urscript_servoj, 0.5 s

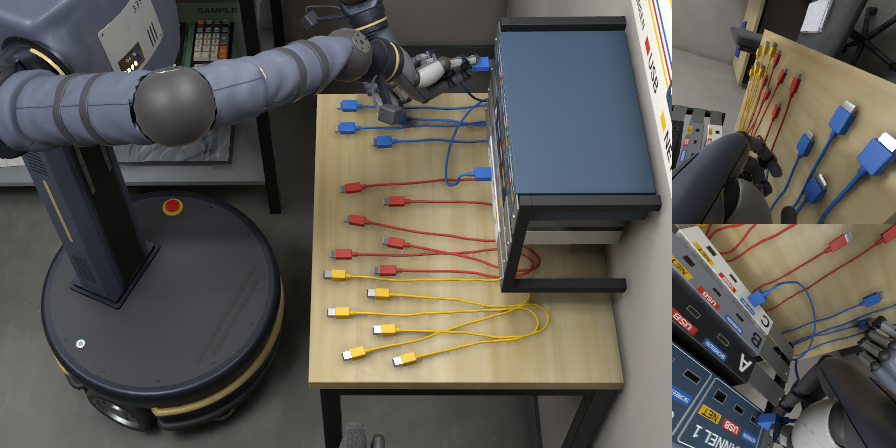R joints 119 3 -121 93 62 -21 -99, 593 180 243, 69 72 1, -8 9 -99, 0, tips 14 36 124, 17 54 126, 6 45 63, -10 42 56, -22 41 51. L joints 71 75 -92 130 46 -37 -7, 465 227 45, 47 18 -87, -36 93 0, 19, tips 17 -23 107, 17 -71 108, 6 -43 74, -10 -41 66, -21 -39 60. Torso joints 647. Camera 886 -827 1394, -26 49 -84, 90 43 -3
servoj([2.0833, 0.0522, -2.1190, 1.6284, 1.0745, -0.3653, -1.7363]) # right
rq_move(255) # right
set_thumb([0.014, 0.036, 0.124]) # right
set_index([0.017, 0.054, 0.126]) # right
set_middle([0.006, 0.045, 0.063]) # right
set_ring([-0.010, 0.042, 0.056]) # right
set_little([-0.022, 0.041, 0.051]) # right
servoj([1.2358, 1.3049, -1.6033, 2.2731, 0.8038, -0.6437, -0.1145]) # left
rq_move(205) # left
set_thumb([0.017, -0.023, 0.107]) # left
set_index([0.017, -0.071, 0.108]) # left
set_middle([0.006, -0.043, 0.074]) # left
set_ring([-0.010, -0.041, 0.066]) # left
set_little([-0.021, -0.039, 0.060]) # left
set_torso([0.647])

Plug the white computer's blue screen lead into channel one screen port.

servoj([2.0593, 0.0386, -2.1157, 1.5610, 1.2129, -0.3403, -1.8721]) # right
set_thumb([0.019, 0.070, 0.107]) # right
set_index([0.023, 0.019, 0.106]) # right
set_little([-0.021, 0.041, 0.051]) # right
servoj([1.2347, 1.3041, -1.6057, 2.2651, 0.8092, -0.6364, -0.1212]) # left
rq_move(204) # left
set_thumb([0.017, -0.023, 0.106]) # left
set_middle([0.006, -0.043, 0.075]) # left
set_little([-0.021, -0.039, 0.059]) # left
